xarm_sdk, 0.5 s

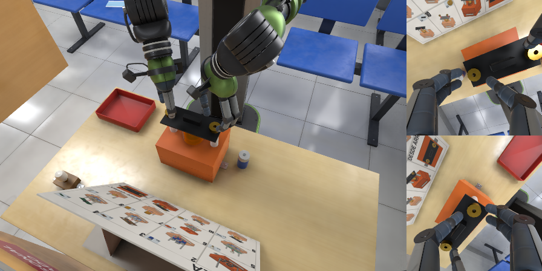R 501 -31 210, 0 0 -100, -84 -54 0, 40, tips 0 -29 146, 12 28 146, -12 28 146. L 516 95 217, 15 -2 -99, -57 -82 -7, 43, tips 0 30 145, 12 -29 146, -12 -30 146. Base. Camera 888 181 693, -54 -17 -82, -28 96 -2
right.set_servo_cartesian([501.1, -31.4, 210.1, 179.9, 0.0, -57.5])
right.set_gripper_position(270)
right.move_thumb(0.0, -29.2, 145.7)
right.move_index(11.5, 28.0, 146.1)
right.move_middle(-11.5, 28.0, 146.1)
left.set_servo_cartesian([516.1, 94.8, 217.2, -176.0, -7.7, -35.6])
left.set_gripper_position(288)
left.move_thumb(0.0, 30.2, 144.9)
left.move_index(11.5, -29.3, 146.1)
left.move_middle(-11.5, -29.8, 146.4)
base.move(0.0, 0.0, 0.0)

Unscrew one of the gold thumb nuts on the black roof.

right.set_servo_cartesian([501.4, -29.8, 186.4, 180.0, 0.0, -57.4])
right.set_gripper_position(269)
right.move_thumb(0.0, -28.8, 145.1)
right.move_index(11.5, 28.3, 146.2)
right.move_middle(-11.5, 28.3, 146.2)
left.set_servo_cartesian([516.5, 93.8, 187.9, -179.9, -0.6, -35.3])
left.set_gripper_position(291)
left.move_thumb(0.0, 30.7, 144.9)
left.move_index(11.5, -29.2, 146.1)
left.move_middle(-11.5, -29.9, 146.3)
